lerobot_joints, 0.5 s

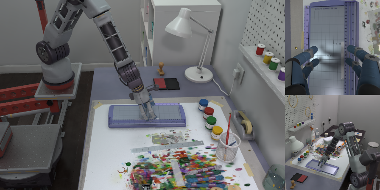R joints 38 31 117 48 22 10, 794 -289 41, 39 5 -92, -1 -100 -6, 73, tips 18 -44 147, 18 45 147, -18 43 146, -18 -45 146. Torso joints 299. Base. Camera 677 -1245 853, 7 80 -60, 100 -7 2
{"j1.pos": 38.2, "j2.pos": 31.5, "j3.pos": 116.6, "j4.pos": 47.6, "j5.pos": 22.4, "j6.pos": 9.8, "grip.pos": 58, "thumb_x.pos": 18.4, "thumb_y.pos": -44.4, "thumb_z.pos": 146.5, "index_x.pos": 18.4, "index_y.pos": 44.6, "index_z.pos": 146.8, "middle_x.pos": -18.4, "middle_y.pos": 43.0, "middle_z.pos": 146.2, "ring_x.pos": -18.4, "ring_y.pos": -44.6, "ring_z.pos": 146.1, "t1.pos": 299.4, "forward.pos": 0.0, "left.pos": 0.0, "turn_left.pos": 0.0}

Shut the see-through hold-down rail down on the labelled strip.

{"j1.pos": 38.1, "j2.pos": 26.2, "j3.pos": 116.4, "j4.pos": 38.4, "j5.pos": 26.2, "j6.pos": 19.8, "grip.pos": 77, "thumb_x.pos": 18.4, "thumb_y.pos": -58.2, "thumb_z.pos": 146.6, "index_x.pos": 18.4, "index_y.pos": 57.9, "index_z.pos": 146.9, "middle_x.pos": -18.4, "middle_y.pos": 59.7, "middle_z.pos": 146.5, "ring_x.pos": -18.4, "ring_y.pos": -58.3, "ring_z.pos": 146.7, "t1.pos": 299.3, "forward.pos": 0.0, "left.pos": -0.2, "turn_left.pos": 0.0}
